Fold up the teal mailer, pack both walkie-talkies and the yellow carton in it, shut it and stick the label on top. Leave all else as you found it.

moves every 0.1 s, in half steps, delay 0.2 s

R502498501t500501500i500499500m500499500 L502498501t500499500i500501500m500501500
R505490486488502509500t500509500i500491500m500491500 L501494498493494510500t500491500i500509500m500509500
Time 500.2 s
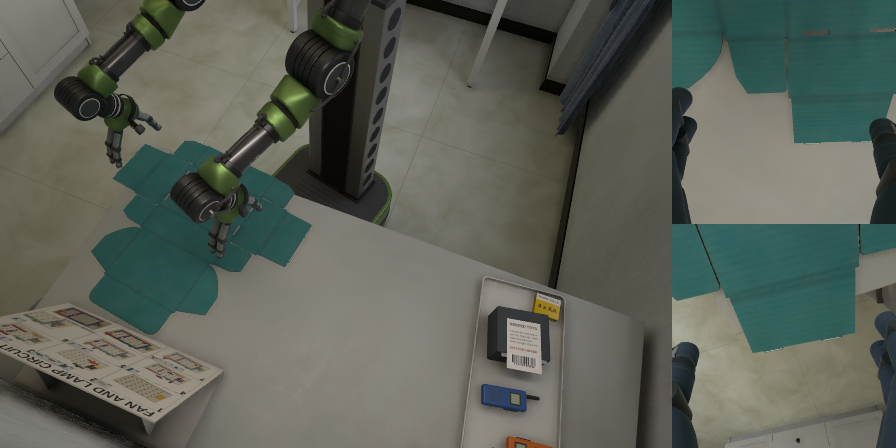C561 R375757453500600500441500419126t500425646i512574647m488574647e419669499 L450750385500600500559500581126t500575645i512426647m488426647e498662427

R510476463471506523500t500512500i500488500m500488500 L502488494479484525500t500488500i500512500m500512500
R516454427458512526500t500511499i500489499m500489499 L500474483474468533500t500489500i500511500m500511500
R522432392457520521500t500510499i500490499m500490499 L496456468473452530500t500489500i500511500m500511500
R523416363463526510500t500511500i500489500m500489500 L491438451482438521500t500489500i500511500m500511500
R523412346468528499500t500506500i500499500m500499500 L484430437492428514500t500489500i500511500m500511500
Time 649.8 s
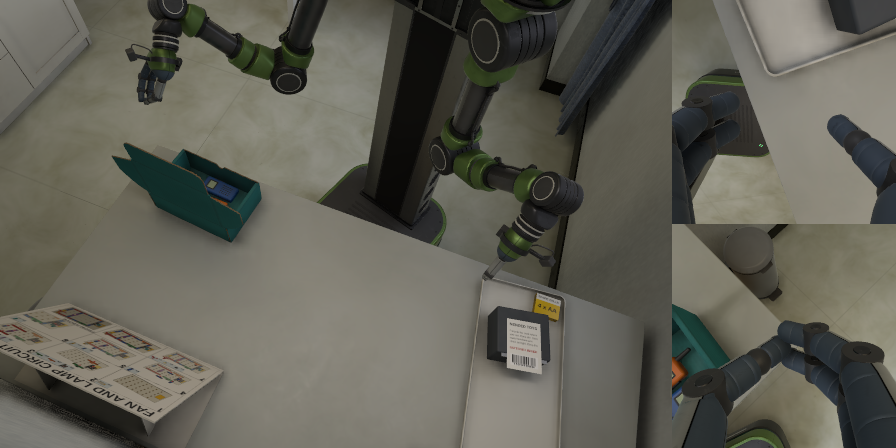C561 R387732469449582474453499588000t500496644i512504646m488504646e476738504 L607748361502600503438504422065t500542645i512460646m488459647e587742434

L659540435493462502500
L648548440496468505500
L609540456499478504500
hold
L530510490
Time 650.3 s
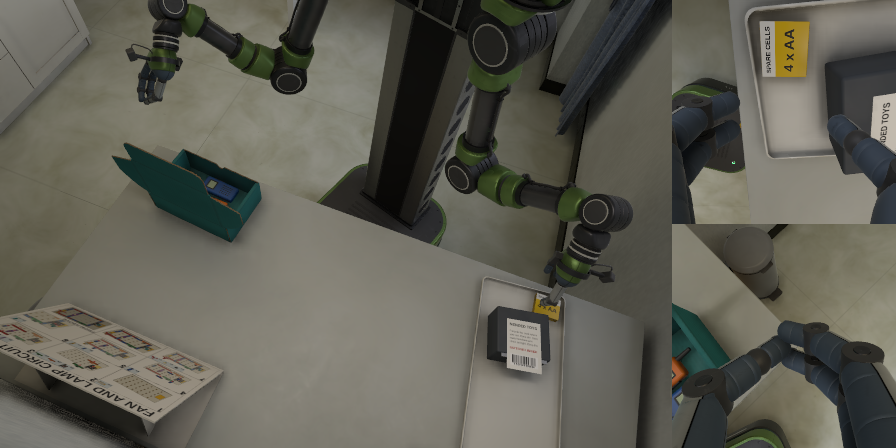C561 R387732469449582474453499588000t500496644i512504646m488504646e476738504 L636754348500600500459501409065t500542645i512460646m488459647e597740422

hold
L504500501498498499500
hold
hold
hold
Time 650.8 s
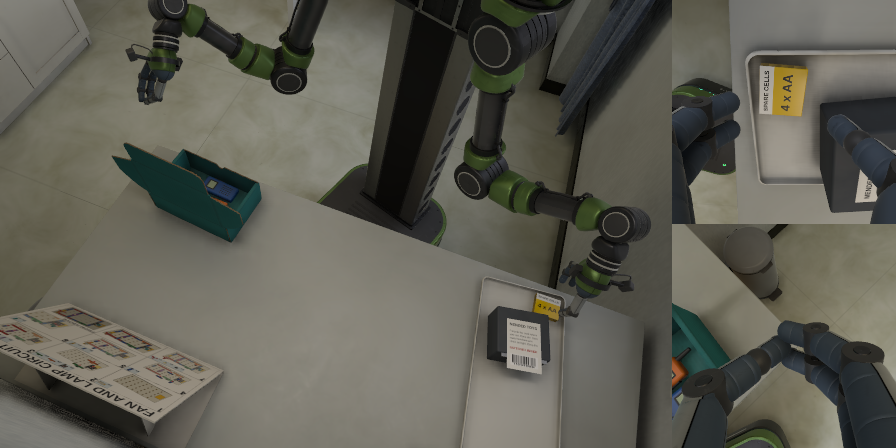C561 R387732469449582474453499588000t500496644i512504646m488504646e476738504 L641756346500600500463500407065t500542645i512460646m488459647e598740420

hold
L500500503
R500500503
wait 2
L499522502
L497542500
L496560499500498500500
L497564498
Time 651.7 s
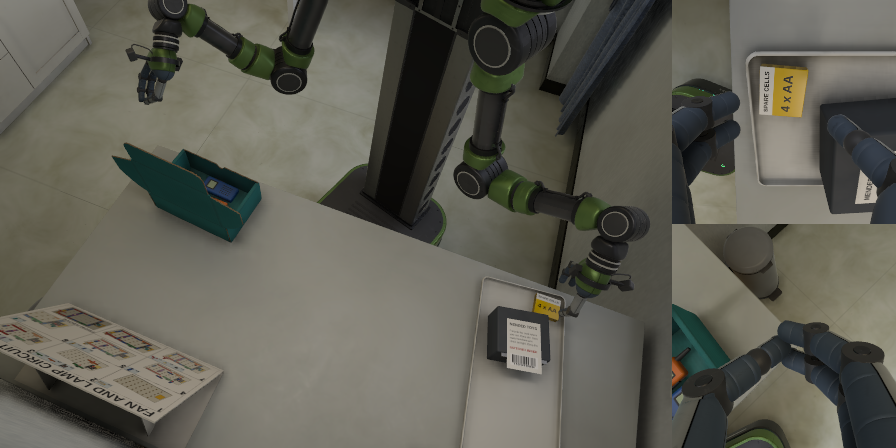C561 R387732469449582474453499588000t500496644i512504646m488504646e476738504 L641758346500600500463500407065t500542645i512460646m488459647e597740422

L498564499
L500562500
L502556501
L502550501
L500534503
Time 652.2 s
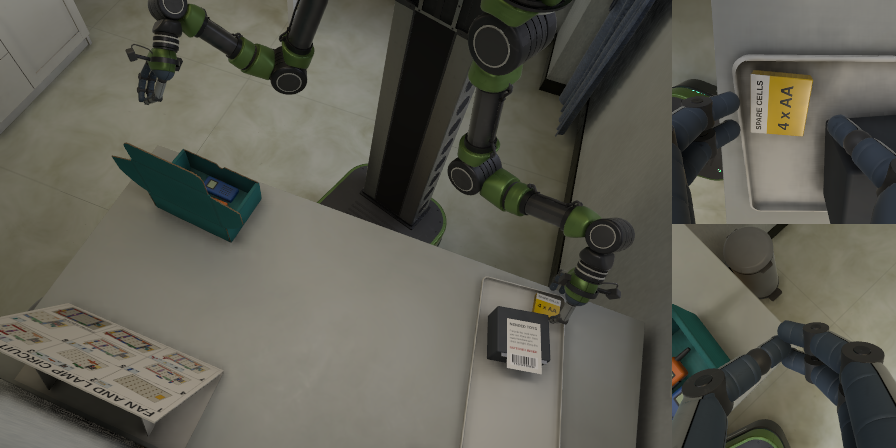C561 R387732469449582474453499588000t500496644i512504646m488504646e476738504 L641770346500600500464500407065t500542645i512460646m488459647e594741425

hold
L498508496
L497506488
R500498500 L493506482
L493506480
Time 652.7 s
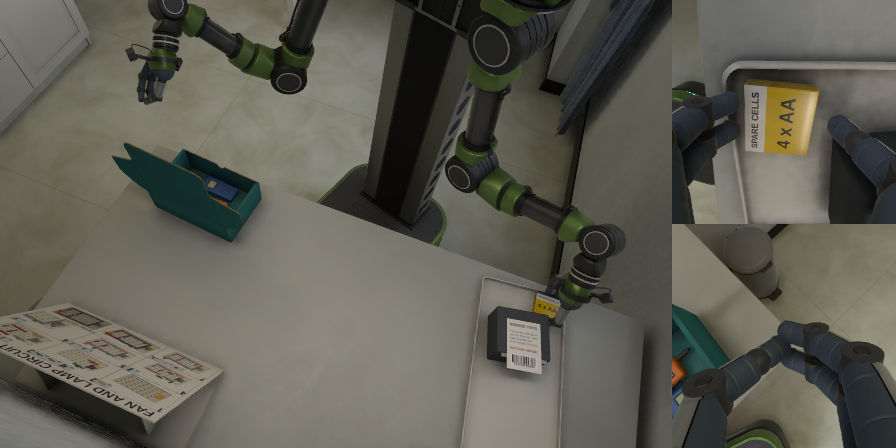C561 R387732470449582474453499588000t500496644i512504646m488504646e476738504 L641775346500600500464501407066t500542645i512460646m488458646e594741425

L495506484
Lm500505501
Lm500502500
hold
hold
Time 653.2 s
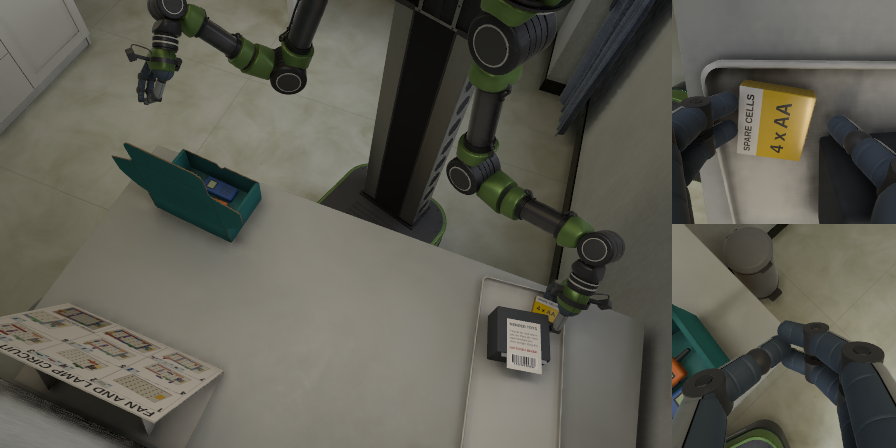C561 R387732469449582474453499588000t500496644i512504646m488504646e476738504 L640776342500600501464501407066t500542645i512459646m488458647e594741424

hold
L502506501
L500514503
L500514503
hold
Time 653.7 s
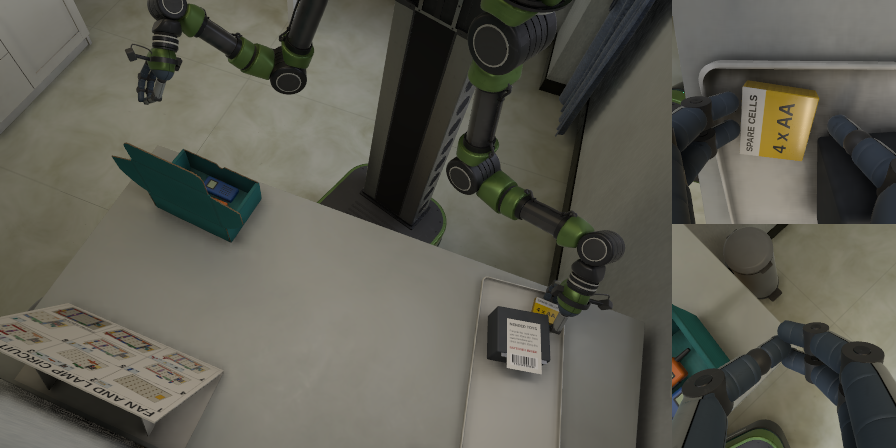C561 R387732469449582474453499588000t500496644i512504646m488504646e476738504 L640776342500600500464500407066t500542645i512459646m488459647e594741425

hold
hold
Lt500496500i500504500m500504500
Lt500495500i500505500m500505500
Lt500495500i500505500m500505500
Lt500495500i500505500m500505500
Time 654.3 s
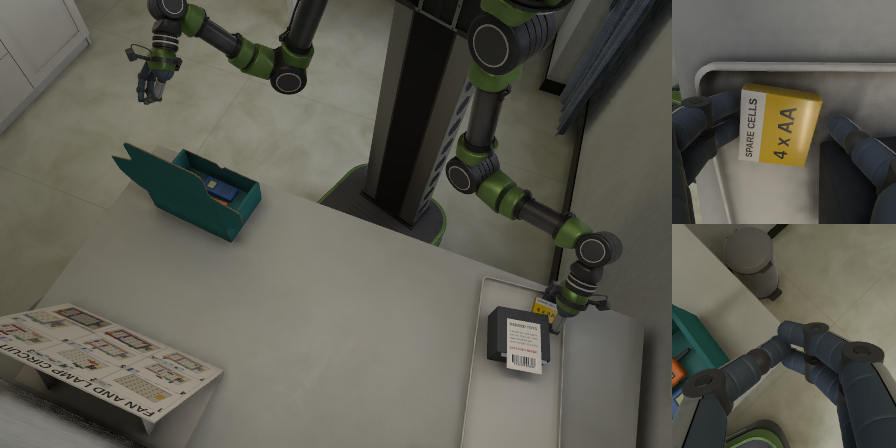C561 R387732469449582474453499588000t500496644i512504646m488504646e476738504 L640777343500600500464500407063t500540645i512461646m488460646e594741425

Lt500495500i500505500m500505500
Lt500495500i500505500m500505500
Lt500499500i500505500m500505500
Lt500498500i500502500m500502500
Lt500494499i500504500m500504500
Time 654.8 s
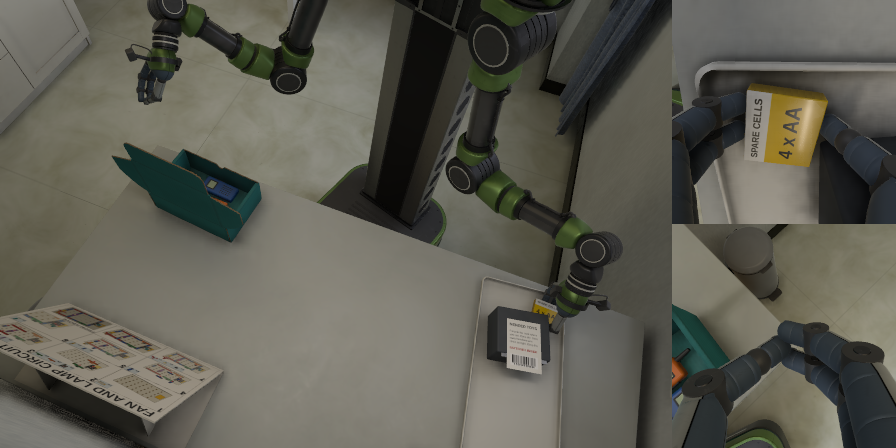C561 R387732469449582474453499588000t500496644i512504646m488504646e476738504 L639777343500600500464500407052t500535646i512467647m488466647e594741425

Lt500492498i500504499m500504499
Li500505499m500505499
Lt500493499m500506499
Li500506499
hold
hold
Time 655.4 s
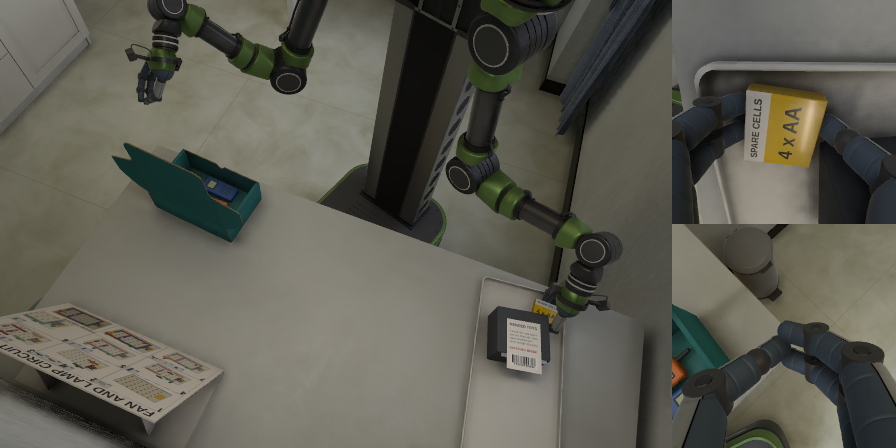C561 R387732469449582474453499588000t500496644i512504646m488504646e476738504 L639777343500600500464500407050t500533645i512467646m488465646e594741425

L502480501
L502458501
L502418501
L502386501498500499500
L496360505492502491500
L484354508487504483500
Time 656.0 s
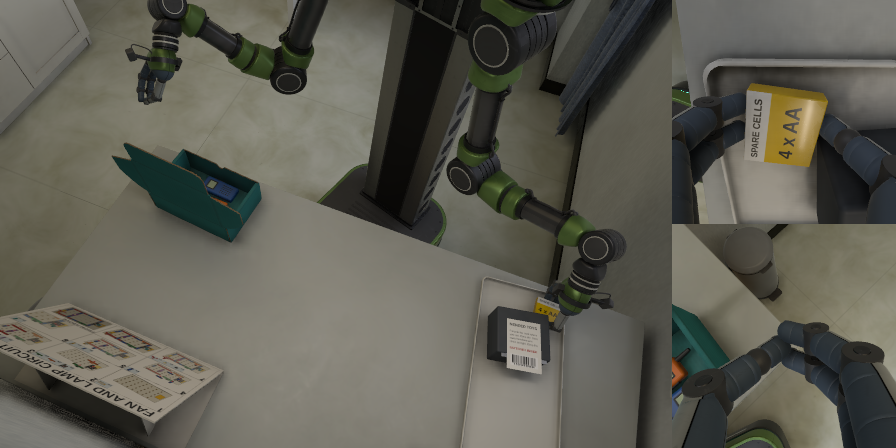C561 R387732469449582474453499588000t500496644i512504646m488504646e476738504 L640771343500600500464500407050t500533645i512467646m488466646e595741423

L446380523487512483500
L404414539495522486500
R500500503 L368452552505532494500
L347476559514540498500
L337492564519546501500
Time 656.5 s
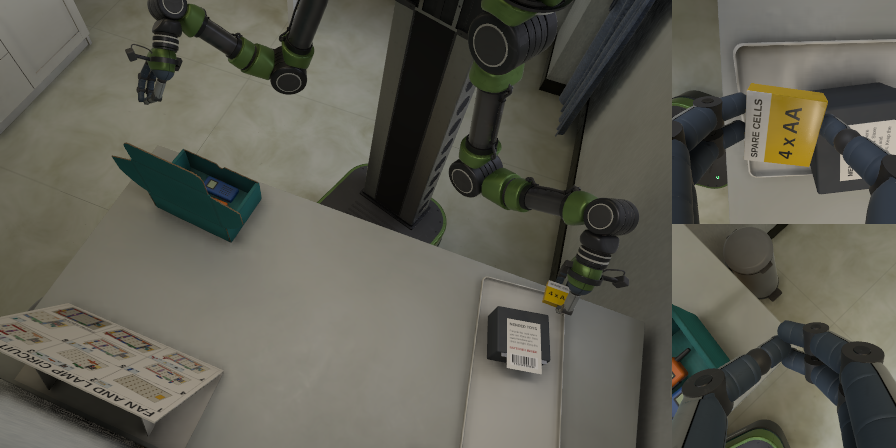C561 R387732469449582474453499588000t500496644i512504646m488504646e476738504 L631748346509599494458498409050t500533645i512467646m488466646e593741425

L334498564520550503500
L334500564514552508500
L338502565510552517500
L341502565505552531500
L345502563506554542500
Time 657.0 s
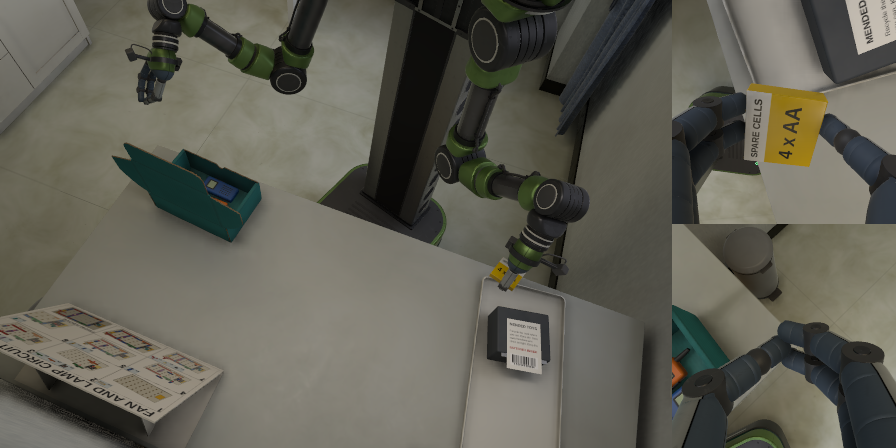C561 R387732469449582474453499588000t500496644i512504646m488504646e476738505 L600746357508600501432506427050t500533645i512467646m488466646e586742435

L342502563508558540500
L340502563509564531500
L334502564508568516500
L331502565504572501500
L334500564496570485500
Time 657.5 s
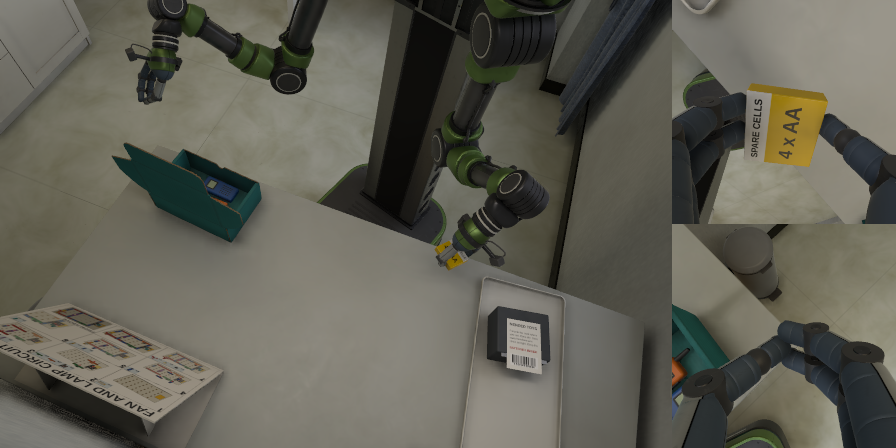C561 R387732469449582474453499588000t500496644i512504646m488504646e476738505 L569746369489599506410493457050t500533645i512467646m488466646e586741444

L340500563487566473500
L342500563483562473500
L345500563482558477500
L341500565486556485500
L336500565492554491500
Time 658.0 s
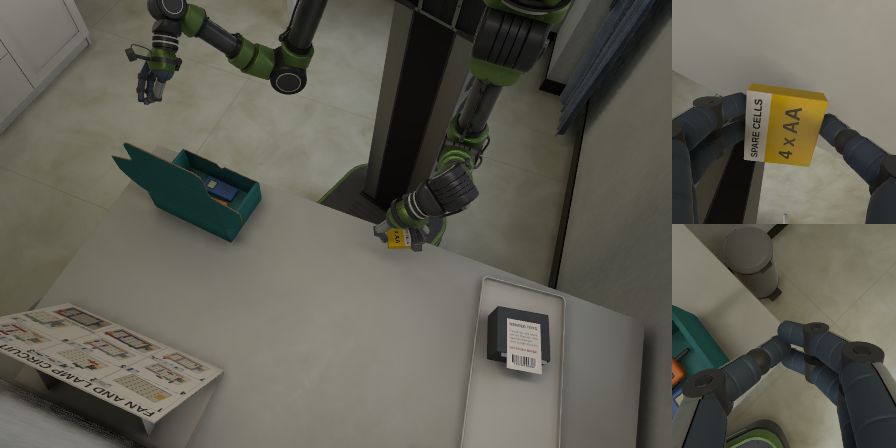C561 R387732469449582474453499588000t500496644i512504646m488504646e476738504 L539747381505600504400505499050t500533645i512467646m488466646e588742437

L332500567496548499500
L329500568496540505500
L329502568497532508500
L330502569497526510500
L332502567497522510500
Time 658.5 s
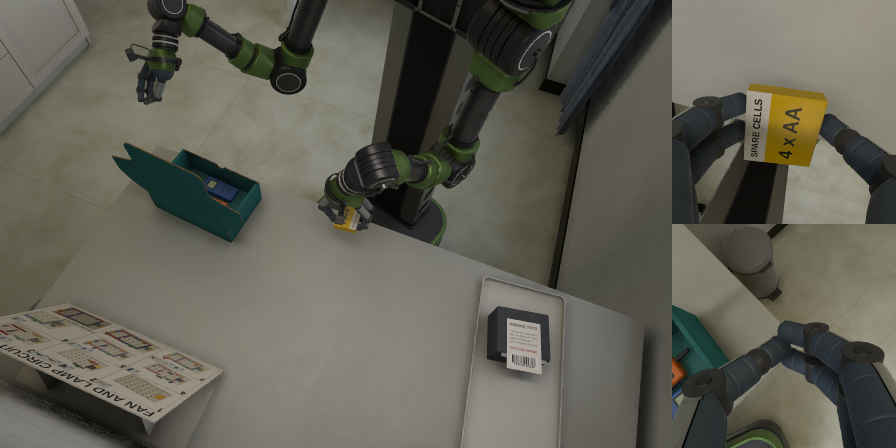C561 R387732469449582474453499588000t500496644i512504646m488504646e476738505 L508747393510599496405511530050t500533645i512467646m488466646e575741428

L333502569499518512500
L336504568498514513500
L338506569499510514500
L342508570499506514500
L344510571499504514500
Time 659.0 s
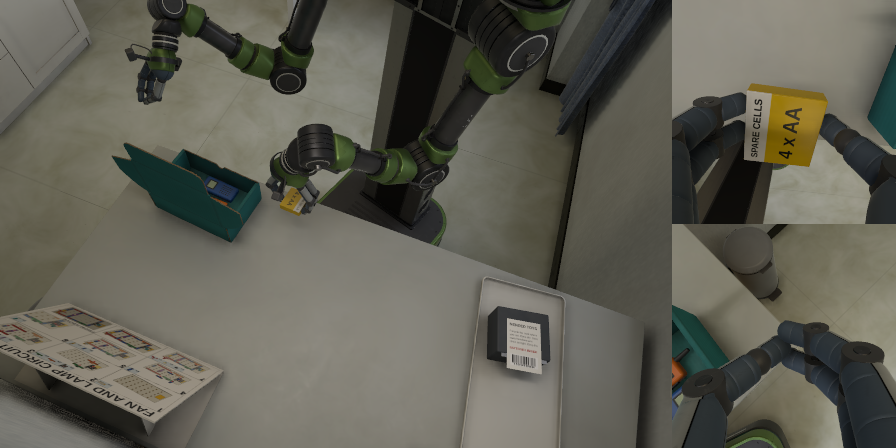C561 R387732470449582474453499588000t500496644i512504646m488504646e476738505 L473748407502600493410505543050t500533645i512467646m488466646e557737425

L345512573500504510500
L349512570
L357512564
L369512553
L383520545
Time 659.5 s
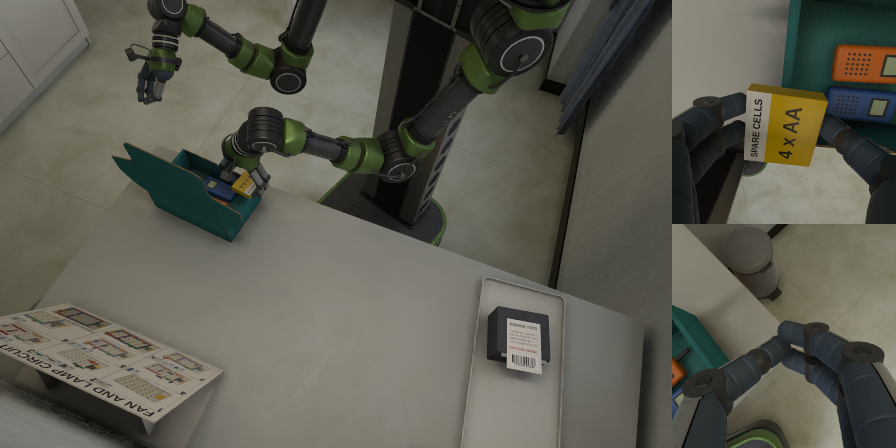C561 R387732470449582474453499588000t500496644i512504646m488504646e476738505 L446750419497600492411501545050t500533645i512467646m488466646e539729428

L397532536
L427558526
L456580512
L482592504
L494588498
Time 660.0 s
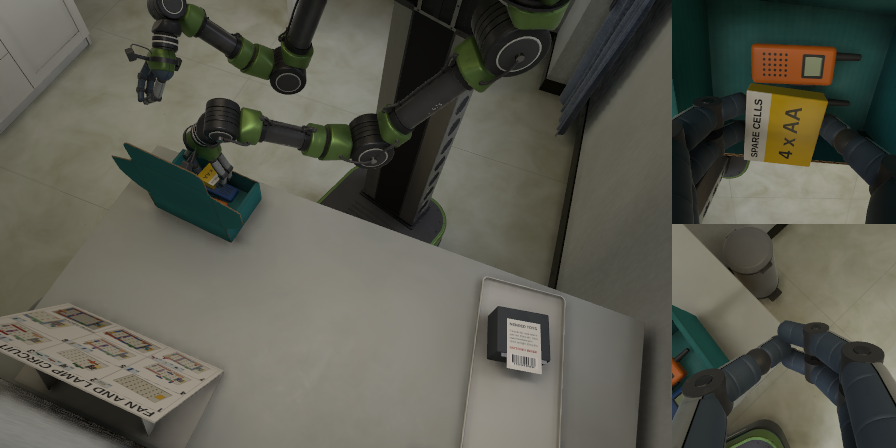C561 R387732470449582474453499588000t500496644i512504646m488504646e476738505 L426756426497600493411501545050t500533645i512467646m488466646e527721430

L500574497
L501556498
L503536500
hold
hold
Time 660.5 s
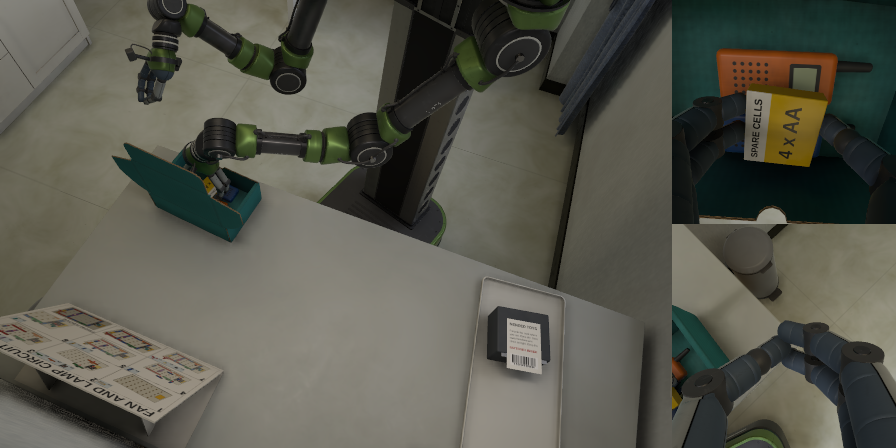C561 R387732470449582474453499588000t500496644i512504646m488504646e476738505 L424771426497600493411500545050t500533645i512467646m488466646e528722430

hold
hold
hold
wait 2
R506496499
L503496500
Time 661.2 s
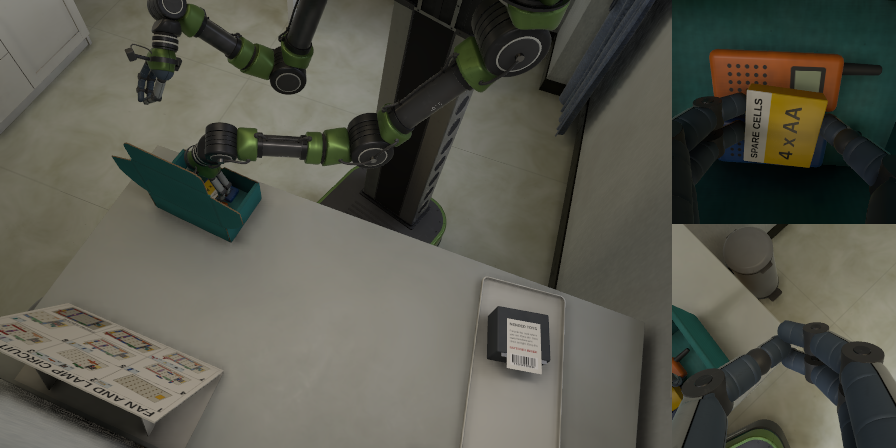C561 R387732470449582474453499588000t500496644i512504646m488504646e476738505 L424773426496600493411500545050t500533645i512467646m488466646e528722430

hold
hold
R503498500
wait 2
L504498501t500497500i500503500m500503500
Lt500501500i500501500m500501500
Lt500501500i500498500m500498500
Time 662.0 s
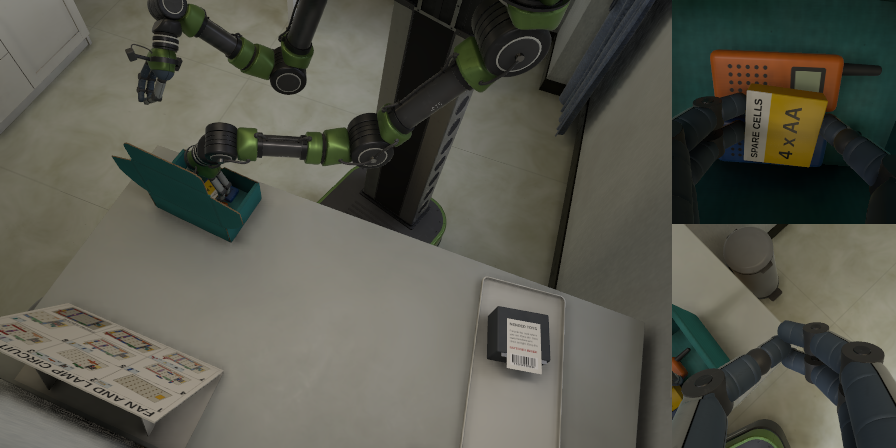C561 R387732469449582474453499588000t500496644i512504646m488504646e476738504 L424772426496600493411500545051t500534645i512467647m488466647e528722430

Lt500502500i500497500m500497500
Lt500503500i500496500m500496500
Lt500506500i500495500m500495500
Lm500497500
hold
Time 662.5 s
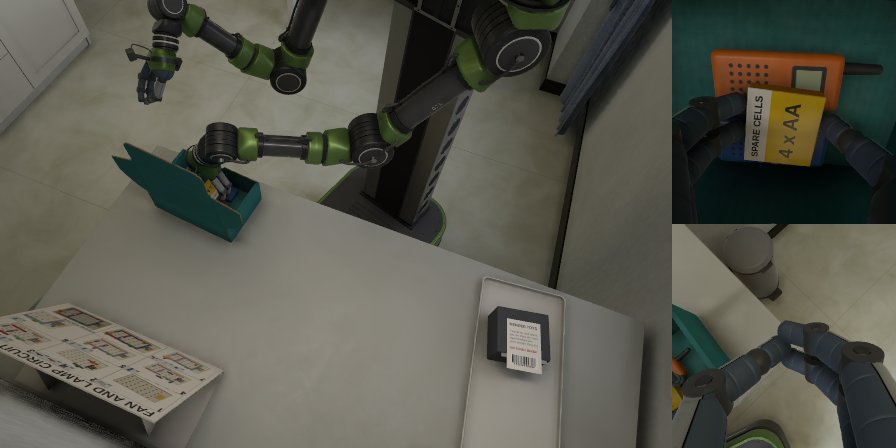C561 R387732469449582474453499588000t500496644i512504646m488504646e476738504 L424772426496600493411500545059t500538645i512463647m488462647e528722430

hold
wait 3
L503480500
L503448500
L504412505t500495500i500505500m500505500
L508386516
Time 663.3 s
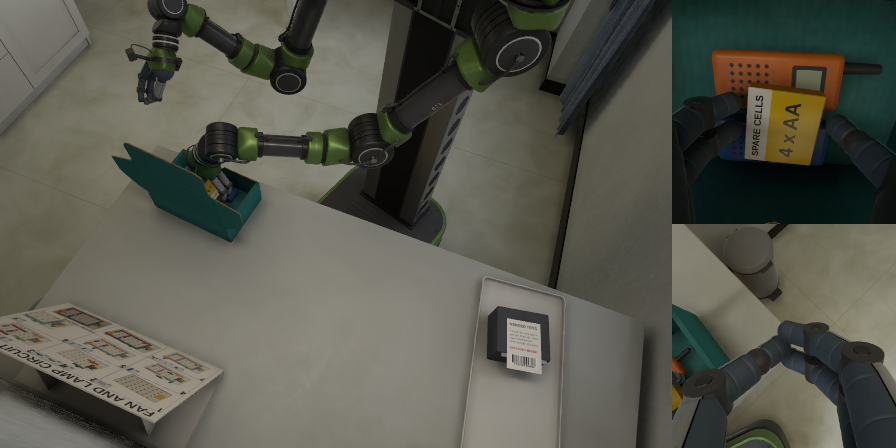C561 R387732469449582474453499588000t500496644i512504646m488504646e476738504 L424770426496600493411500545064t500541645i512460647m488460647e528722430

L524378525498510506500t500495500i500505500m500505500
L546382529496526512500t500495500i500505500m500505500
R518498486 L577404510494538518500t500495500i500505500m500505500
R545496456 L607434476491542518500t500495500i500505500m500505500
R570494428500502500500 L629462443490540517500t500495500i500505500m500505500
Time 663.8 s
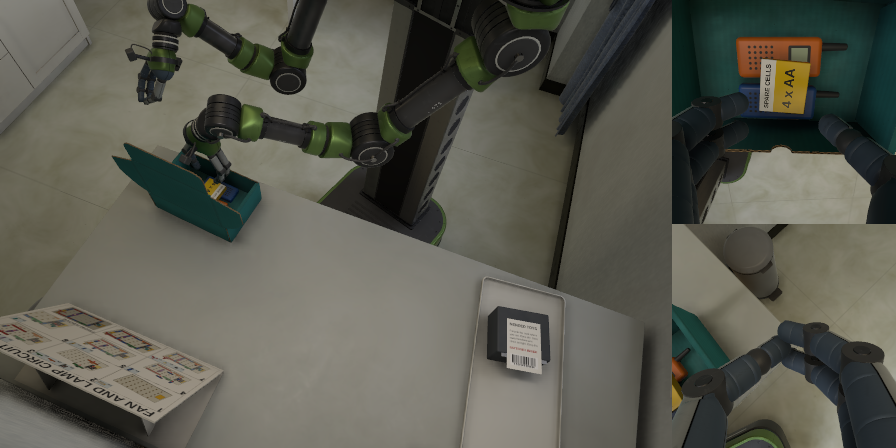C561 R387732469449582473453499588000t500496644i512504646m488504646e476738504 L429749430490599492416496553049t500534646i512467647m488467647e531724431

R587492408 L640478424490536517500t500495500i500505500m500505500
R577494418 L644486415488532516500t500495500i500505500m500505500
R555496446 L645488413488528516500t500495500i500505500m500505500
R528496476497500500500 L644488412485526517500t500495500i500505500m500505500
L642484411483524517500t500495500i500505500m500505500
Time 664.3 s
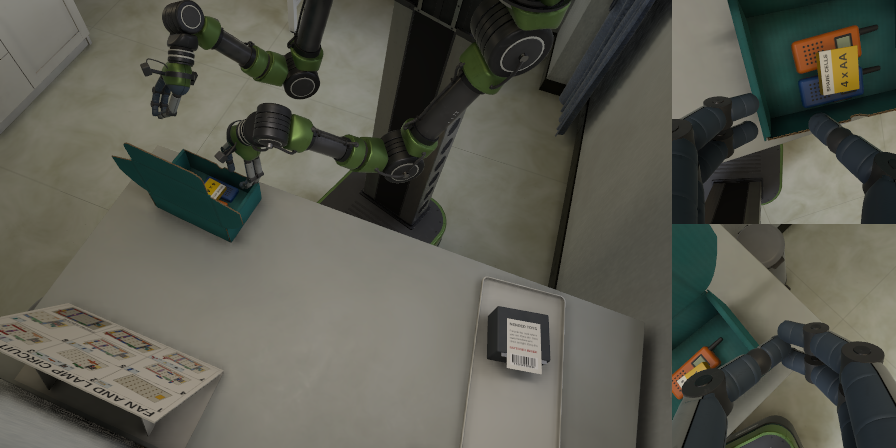C561 R400731455449582474454499589000t500496644i512504646m488504646e485740502 L454744417476596489431491572035t500526646i512475647m488475647e552735427

R504498498 L641478410483520517500t500495500i500505500m500505500
L639472406480516517500t500495500i500505500m500505500
L635468403480512517500t500495500i500505500m500505500
L634462402477510518500t500495500i500505500m500505500
L631460403474506518500t500495500i500505500m500505500
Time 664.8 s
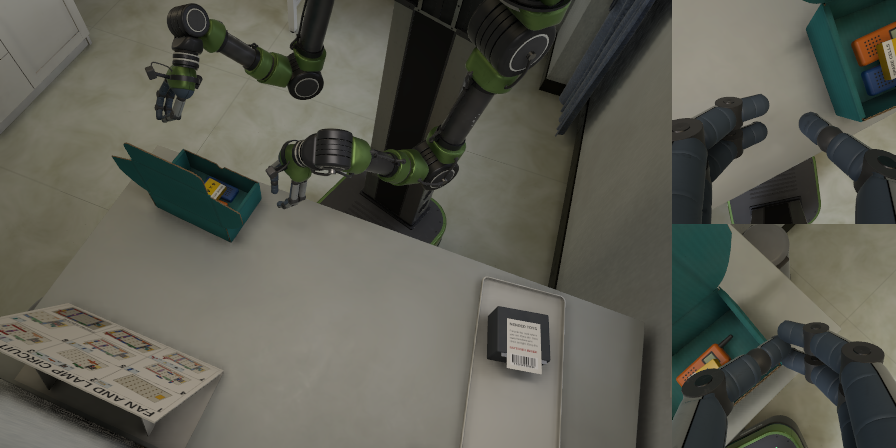C561 R401731454449582473454500589000t500496644i512504646m488504646e486740502 L480739399463591482443492582020t500518646i512482647m488482647e572741427

L629458401473504517500t500495500i500505500m500505500
L607464418475500514500t500495500i500505500m500505500
L572476446t500495500i500505500m500505500
L537488473t500495500i500505500m500505500
Lt500495500i500506500m500506500
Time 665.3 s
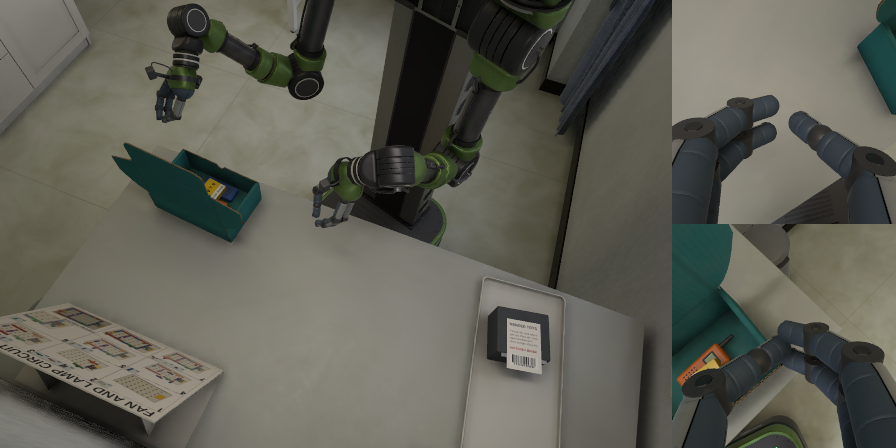C561 R401731454449582473454500589000t500496644i512504646m488504646e486740502 L501732382452583470446499584005t500511646i512489647m488489647e583742431

Lt500496500i500505500m500506500
Lt500493497i500505498m500505498
L503498500500500500500t500485492i500512494m500512494
Lt500479487i500517491m500517491
Lt500484491i500513493m500513493
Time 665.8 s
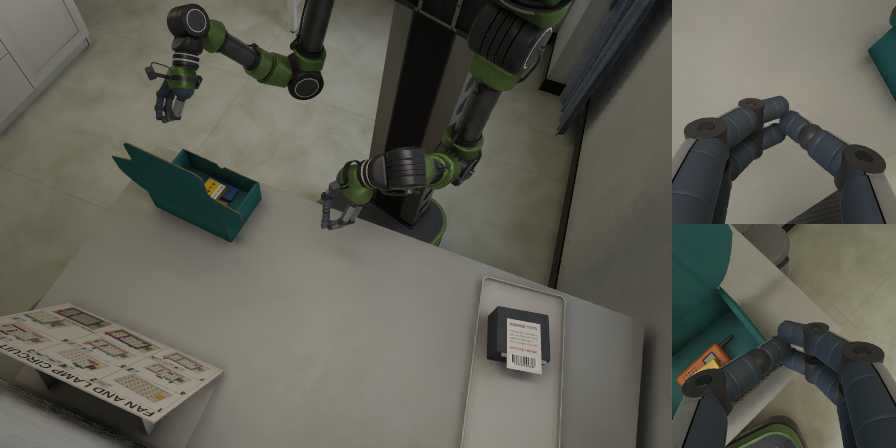C561 R401731454449582473454500589000t500496644i512504646m488504646e486740502 L503731381452582469445500584000t500503644i512496646m488496646e583742431

Lt500491496i500508497m500507497 B500498501
Lt500498500i500502500m500502500 B499491504
Lt500501501i500499501m500499501 B498480507
Lt500501500 B497469511
B496460515
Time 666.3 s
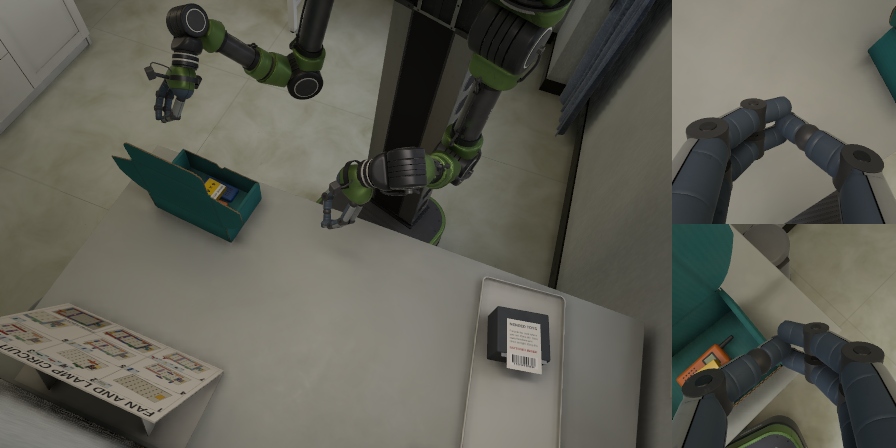C561 R400731454449582473453500588000t500496644i512504646m488504646e483740504 L502731382452582469444499583000t500503644i512496646m488496646e581742434

B495451518
Li500501499m500501499 B494444521
Lt500499500 B494438523
B494434525
L499500502 B494431526
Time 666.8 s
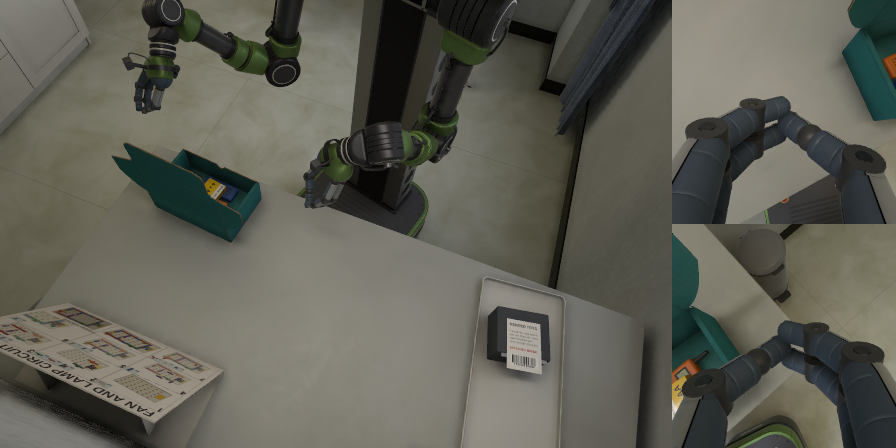C561 R384731463451582469447500585000t500496644i512504646m488504646e464740517 L490731397455582465439500579000t500504644i512496646m488496646e566742454

B494431526
B494431526
B494433525
B494437524
B494444521
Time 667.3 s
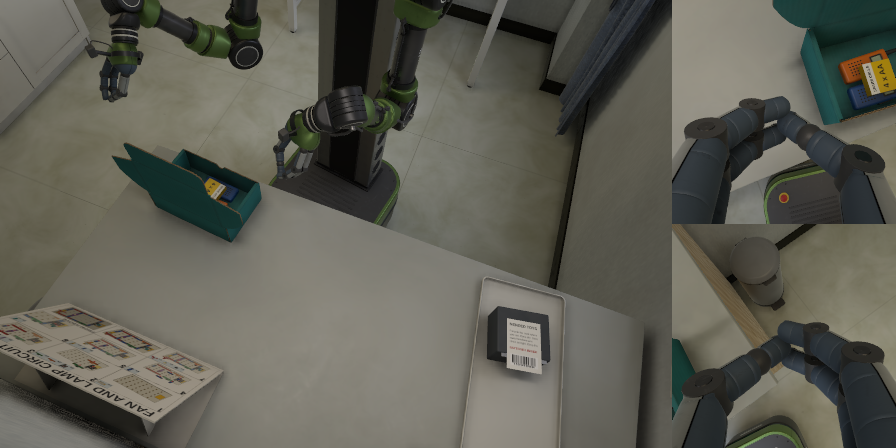C561 R360731472454582465439500580000t500496644i512504646m488504646e436740533 L473731417458582461432500573000t500504644i512496646m488496646e544742480

B495451518
B496459515
B497467512
B497478509
B498489505
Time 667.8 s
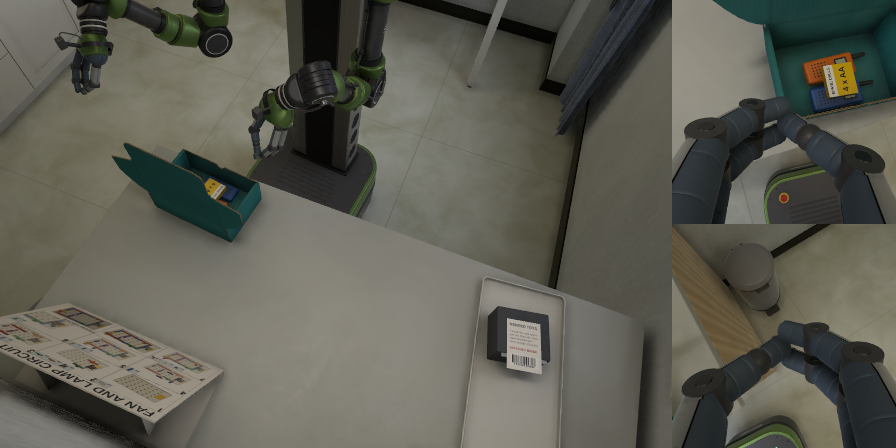C561 R344732477457582462434500576000t500496644i512504646m488504646e416740543 L460731429461582458427500569000t500504644i512496646m488496646e527742497

hold
hold
hold
Lt500499500
hold
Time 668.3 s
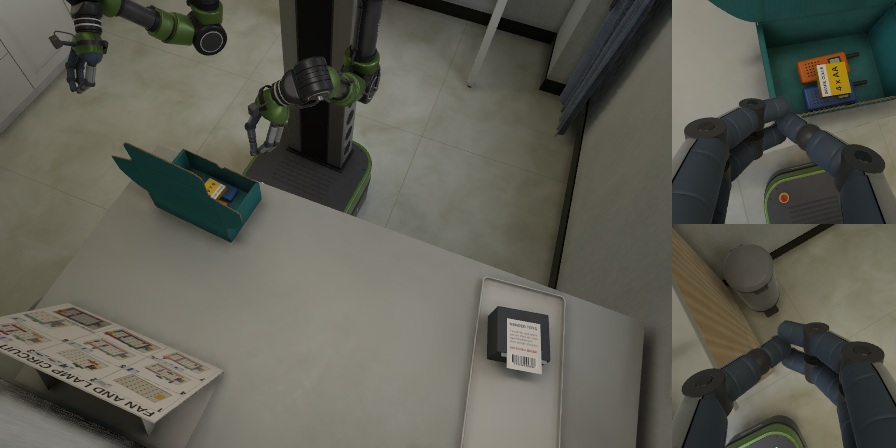C561 R343731477457582462434500575000t500496644i512504646m488504646e414740544 L460731430461582458427500568000t500504644i512496646m488496646e525742499

hold
hold
hold
R510498497499498502500 L500494497499500502500
R538498478490486507500 L486466482492502504500
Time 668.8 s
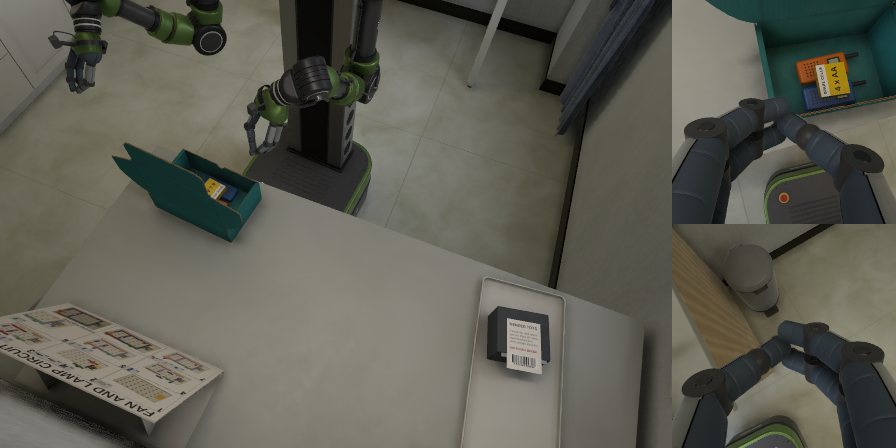C561 R343731477457582462434500575000t500496644i512504646m488504646e414740544 L459731430461582458427500568000t500504645i512496646m488496646e525742499

R571498458481472516500 L470432463484504508500
R599500439473460520500 L457404446477504511500
R612500431470456520500 L451390439476506512500
R619498426467456518500 L439390441477508511500
R620498427465456517500 L427392447480510510500
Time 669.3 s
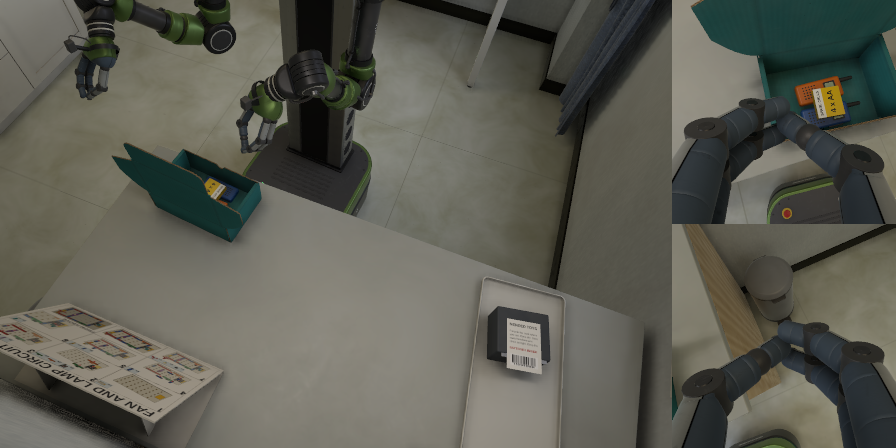C561 R355731469458573446422501563000t500496644i512504646m488504646e423742549 L453720423457576452428503569000t500504645i512496646m488496646e519740488

R619498426464458516500 L411400455484514508500
R618500427463458513500 L401408462491516506500
R618500427465460511500 L390422461496516502500
R619500426463462510500 L387436452503514500500t500499499
R619500426463464510500 L390460434511508495500
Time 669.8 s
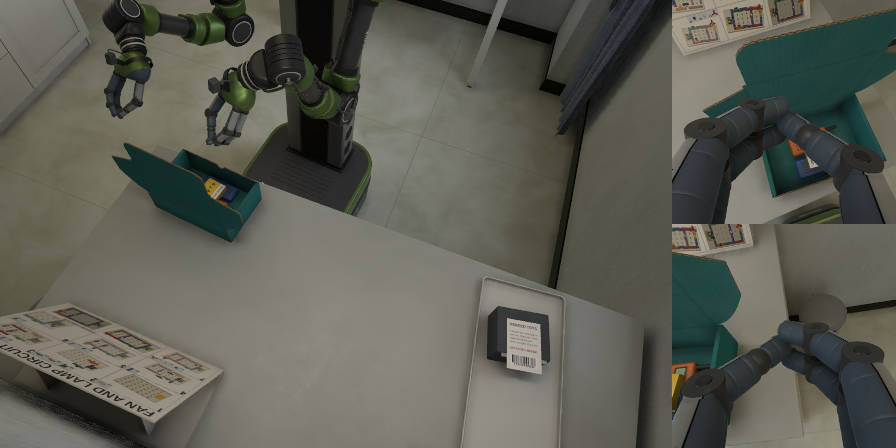C561 R378731454470554421408504538000t500496644i512504646m488504646e433742557 L436701414449569449434507575000t500504645i512496646m488496646e504732469

R618500423464466508500 L397480414519502491500
R615500421464468508500 L404498400524496488500
R611502416464470508500 L411506398525492486500
R601502406464474508500 L437506424518494489500
R590502395467478508500 L465504457
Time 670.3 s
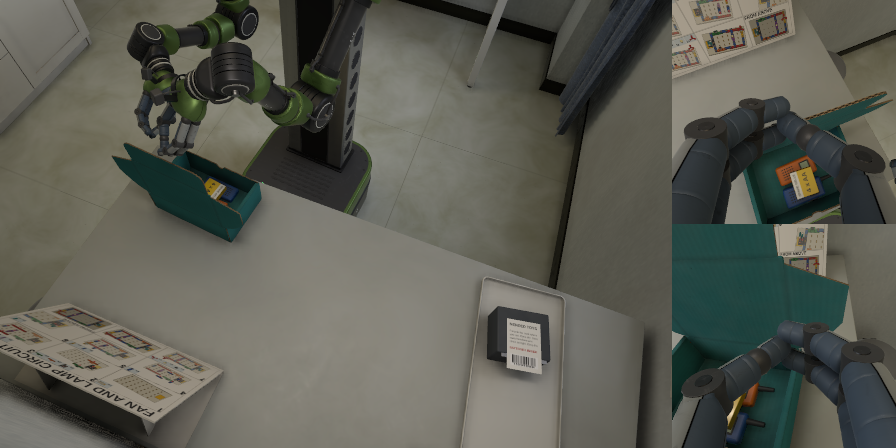C561 R400730438486532406401504516000t500496644i512504646m488504646e434741562 L416697398453578458436502577000t500504644i512496646m488496646e489718453

R578502384467484508500 L487502483504498498500
R568500384470488508500 Lt500498500i500502499m500502499
R549500412478492506500
R528500448
Li500502500
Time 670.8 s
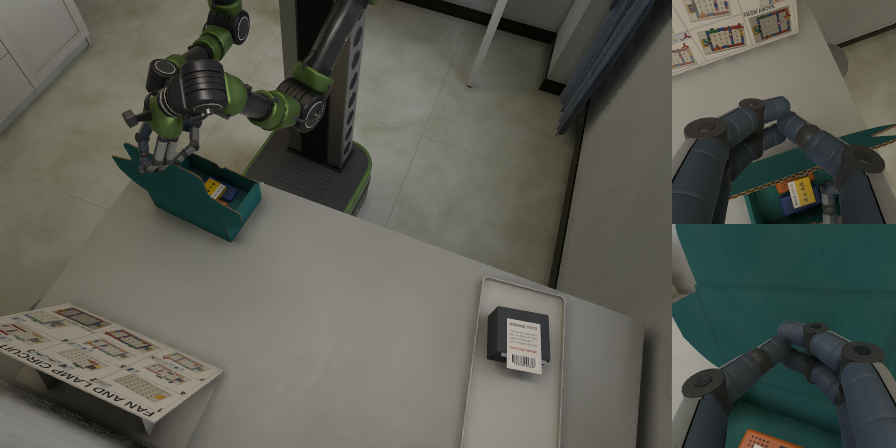C561 R415731417496511401400501504000t500496644i512504646m488504646e429742553 L411698392456581461434500575000t500503644i512496646m488496646e485713449

Lt500499500i500501500m500501500
hold
Lt500500499
hold
hold
